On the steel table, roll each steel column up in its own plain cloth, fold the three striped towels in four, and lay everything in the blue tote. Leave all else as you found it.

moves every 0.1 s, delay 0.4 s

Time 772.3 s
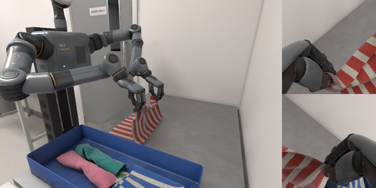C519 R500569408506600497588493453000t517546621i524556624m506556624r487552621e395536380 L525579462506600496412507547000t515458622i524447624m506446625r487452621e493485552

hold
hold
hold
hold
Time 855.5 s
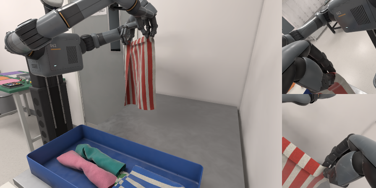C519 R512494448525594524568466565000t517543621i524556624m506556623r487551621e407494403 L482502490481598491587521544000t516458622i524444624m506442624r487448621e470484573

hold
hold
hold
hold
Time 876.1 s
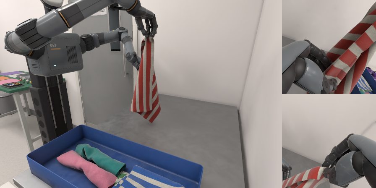C519 R512494448525594524568466565000t517543621i524556624m506556623r487551621e407494403 L507551468469540414406500534017t517468623i525436624m506433625r486434621e465487585

L500500500t502480493i499511496m500506498
Lr500501500
Lt501490496i499507498m500504499r500502500
hold
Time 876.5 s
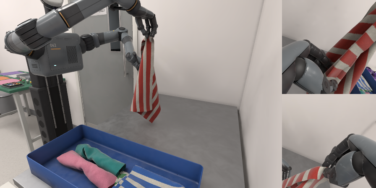C519 R512494448525594524568466565000t517543621i524556624m506556623r487551621e407494403 L507551468469540414406500534013t517466622i525438624m506435624r486438621e465487585

Lr500502500
L499500499t502489496i499509497m500503500r500503500
hold
hold
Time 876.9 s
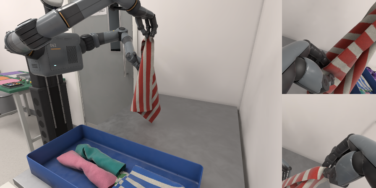C519 R512494448525594524568466565000t517543621i524556624m506556623r487551621e407494403 L507551468469540414406500534000t518456619i525442623m506441622r486440621e465487585

L500500500t502488496i499511497m500503499r500502500
Lm500504499
Lt502488495
Lt502487494i499512495m500505498r500502500
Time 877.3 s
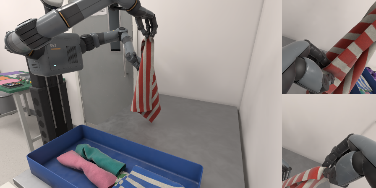C519 R512494448525594524568466565000t517543621i524556624m506556623r487551621e407494403 L507551467469540414406500534000t518456620i525442623m506442623r487443621e465487585

Lt502486494m500505498
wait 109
R499500500499503500500 L501498502502502499500
R497500500499507500500 L503496504504504499500
R496500499500509500500 L504495505505504498500
R496500499500508500500 L503495505506504498500
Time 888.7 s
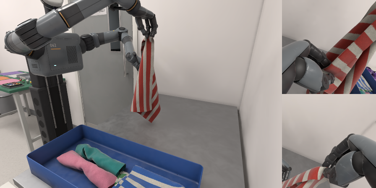C519 R512494448525594524568466565000t517543621i524556624m506556623r487551621e407494403 L507551467469540414406500534000t517456621i524442624m506443623r487446621e465487585

R495500499500508500500 L503494504506504498500
R495500498500508501500e489495492 L503494504506504497500
R495501497500508501500 L502494504506504497500
R494500497500508500500 L501493504506504497500
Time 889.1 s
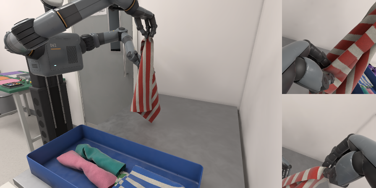C519 R511494448526594521574466558000t517543621i524556624m506556623r487551621e404494400 L508550469465546418408499539000t517456621i524442624m506443623r487446621e464486586

R493501497500509500500 L501493504506504497500
R493502496499509500500 L501493504507503497500
R493502495499508501500 L501493503507503497500
R492502495500508501500 L501492503506503497500
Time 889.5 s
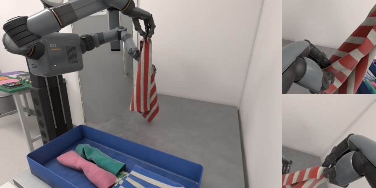C519 R509494447528594518580467550000t517543621i524556624m506556623r487551621e401492397 L509548471463554424410499544000t517456621i524442624m506443623r487447621e463485587

R491503495500508500500 L501492504507503496500
R491503493500508500500 L500491503507502495500
R490503492500508500500 L499491503507502496500
R489503491500508500500 L499491502507502496500e497488498
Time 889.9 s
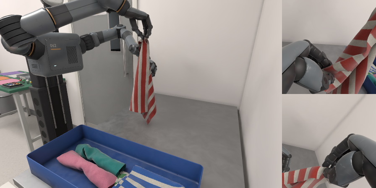C519 R506495445529595513587468538000t517543621i524556624m506556623r487551621e396492393 L510545473461563433413498549000t517456621i524442624m506443623r487447621e461480587

R489504492500508501500 L499491502507502495500
R490504493500508501500 L499490501507502495500
R490504492500509501500 L498491502508501495500
R490504492500509501500 L498490501507501495500
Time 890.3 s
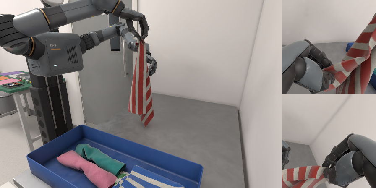C519 R502496442531595509591468527000t517543621i524556624m506556623r487551621e391492390 L510542475463572441414498551000t517456621i524442624m506443623r487446621e460476586

R489504491500508501500 L498489500507501494500
R488505491499508500500 L497489500507501494500
R488505491499508500500 L497488500507501494500e496491498
R489505492500508501500 L497488500506501493500
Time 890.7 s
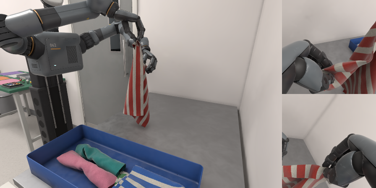C519 R498498438531595506594469517000t517543621i524556624m506556623r487551621e388492388 L510538476467580450415498553000t517456621i524442624m506443623r487446621e459472586

R489505492500508501500 L497488500506500493500
R489505492500508501500 L497488500506499493500
R489505492500508501500 L497488500506499493500
R489505492500509500500 L497488500506499493500
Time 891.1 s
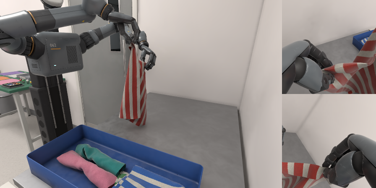C519 R493500434530595501595470503000t517543621i524556624m506555623r487551621e383492385 L509533476475588460416501554000t517456621i524442624m506443623r487446621e457469585

R489505493500509500500 L497488500506499493500
R490505494500508501500e493496498 L497488499505498492500
R491505494500508501500 L497488499505498492500
R492505495500508500500 L497489499505498492500
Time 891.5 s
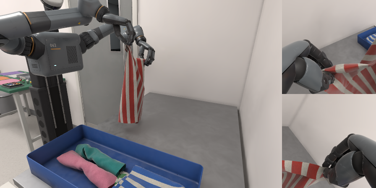C519 R489502431529596498595471493000t517543621i524556624m506555623r487551621e380493384 L508529477484593467416504554000t517456621i524442624m506443623r487447621e456467586

R492505495500508500500 L497489499504498492500
R492505495500508501500 L497489499504498493500
R492505495500509501500 L496489498504498493500
R492505496500509501500 L496489498504497492500
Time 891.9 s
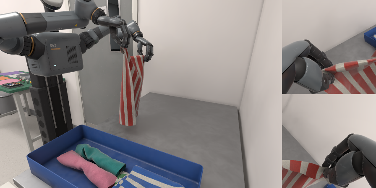C519 R484505427528596494594471481000t517543621i524556624m506555623r487551621e377492383 L507524477495597475415509552000t517456621i524442624m506443624r487447621e455465585

R493505497500508501500 L496489498503497492500
R493504497500508500500 L496489497502497492500e498493496
R494504497500508500500 L496489497502497492500e498492495
R494504497500508501500 L496490497502497492500
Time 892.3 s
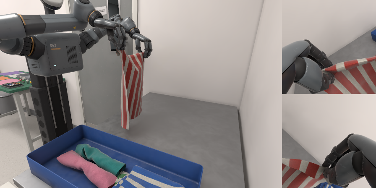C519 R481507425527596491591471469000t517543621i524556624m506555623r487551621e376492383 L507519476507598481415516550000t517455620i524442624m506443624r487446621e454464584

L498494498
R499501500500502500500
hold
hold
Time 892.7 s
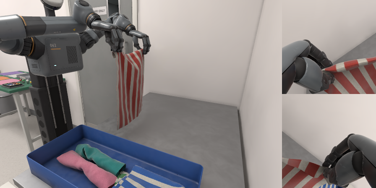C519 R478509423525596488586472457000t517543621i524556624m506555623r487551621e376492383 L505513475521597486415525546000t517455620i524442624m506443624r487446621e454461582

hold
hold
hold
R500500500
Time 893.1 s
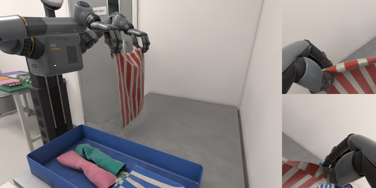C519 R477510423524596487584472454000t517543621i524556624m506555623r487551621e377492383 L505513475524596487415527546000t517455620i525442624m506443624r487446621e454460582

hold
hold
hold
hold
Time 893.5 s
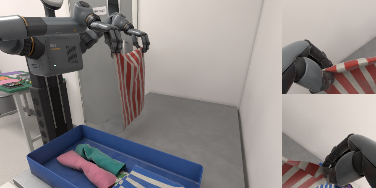C519 R477510423524596487584472454000t517543621i524556624m506555623r487551621e377492383 L505513475524596487415527546000t517455620i525442624m506443624r487446621e454460582

hold
hold
hold
hold
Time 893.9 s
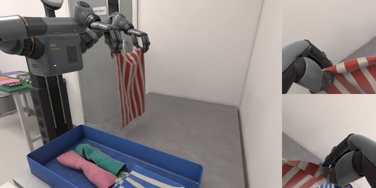C519 R477510423524596487585472454000t517543621i524556624m506555623r487551621e377492383 L505513475524596487415527546000t517455620i525442624m506443624r487446621e454460582

hold
hold
hold
hold
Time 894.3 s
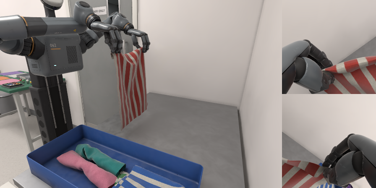C519 R477510423524596487585472454000t517543621i524556624m506555623r487551621e377492383 L505513475524596487415527546000t517455620i525442624m506443624r487446621e454460582

hold
hold
hold
hold
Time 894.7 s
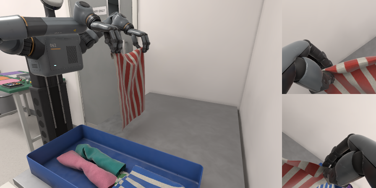C519 R477510423524596487585472454000t517543621i524556624m506555623r487551621e377492383 L505513475524596487415527546000t517455620i525442624m506443624r487446621e454460582

hold
hold
hold
hold
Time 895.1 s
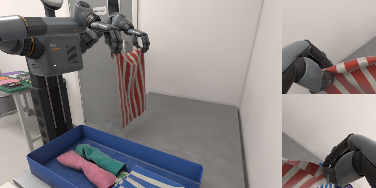C519 R477510423524596487585472454000t517543621i524556624m506555623r487551621e377492383 L505513475524596487415527546000t517455620i525442624m506443624r487446621e454460582

hold
hold
hold
hold
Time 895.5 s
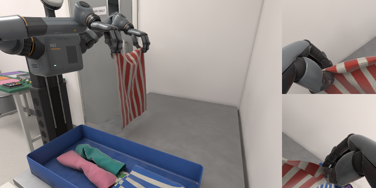C519 R477510423524596487585472454000t517543621i524556624m506555623r487551621e377492383 L505513475524596487415527546000t517455620i525442624m506443624r487446621e454460582

hold
hold
hold
hold
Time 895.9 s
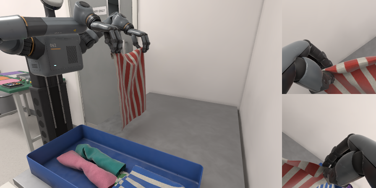C519 R477510423524596487585472454000t517543621i524556624m506555623r487551621e377492383 L505513475524596487415527546000t517455620i525442624m506443624r487446621e454460582

hold
hold
B496500500
B486500500
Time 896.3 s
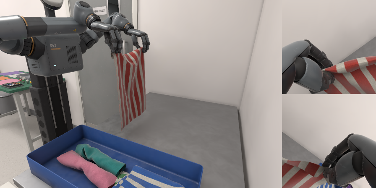C519 R477510423524596487585472454000t517543621i524556624m506555623r487551621e377492383 L505513475524596487415527546000t517455620i525442624m506443624r487447621e454460582

B472500500
B458500500
B448500499
B443500499
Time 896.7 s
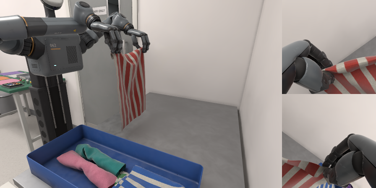C519 R476510424524596487585473454000t517543621i524556624m506555623r487551621e375492384 L504513475523596487415527546000t517455620i525442624m506443624r487446621e452460583

B442500499
B446500500
L503502499500499500500 B454500500
B465500500
